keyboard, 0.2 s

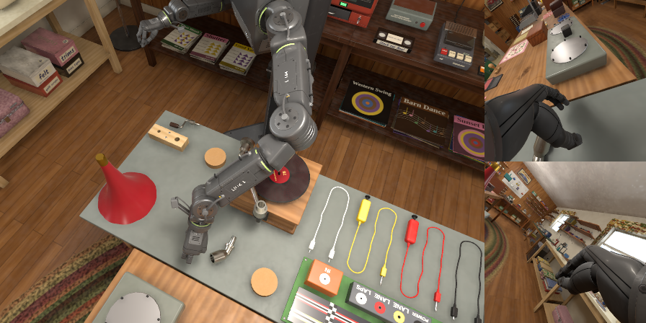R -384 839 1074, -51 79 -34, -65 -61 -44, 0, tips 13 37 103, 20 43 106, 4 42 105, -9 35 51, -18 34 46. L -130 913 262, -17 97 19, 14 -17 98, 53, tips 13 -7 104, 21 -72 106, 5 -72 105, -8 -34 56, -18 -33 50. Base. Camera 989, 3 85 52, 100 -3 0

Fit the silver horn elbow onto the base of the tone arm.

L> d16 r11 s13 i1 q5 l5 x1
